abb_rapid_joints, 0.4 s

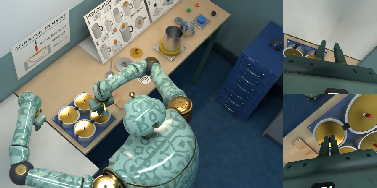R joints 85 32 -78 119 121 -123 147, 427 -103 873, 1 0 -100, 35 94 1, 6. L joints 104 35 -85 89 132 -120 15, 561 190 950, 0 2 -100, 98 18 0, 24. Torso joints 238. Base. Camera -170 637 2559, 26 -48 -84, -76 -64 13
T_ROB_R: MoveAbsJ [85.3,32.3,-77.6,118.6,121.0,-123.1,147.0], vmax, fine, tool0;
T_ROB_R: g_MoveTo 6.3;
T_ROB_L: MoveAbsJ [104.5,35.5,-85.3,88.9,131.7,-119.7,14.7], vmax, fine, tool0;
T_ROB_L: g_MoveTo 24.5;
Set_torso [237.6];
Set_base [0.0,0.0,0.0];

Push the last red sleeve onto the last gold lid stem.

T_ROB_R: MoveAbsJ [84.4,32.1,-77.8,118.4,119.8,-122.8,146.6], vmax, fine, tool0;
T_ROB_R: g_MoveTo 0.3;
Set_base [0.1,0.1,0.0];
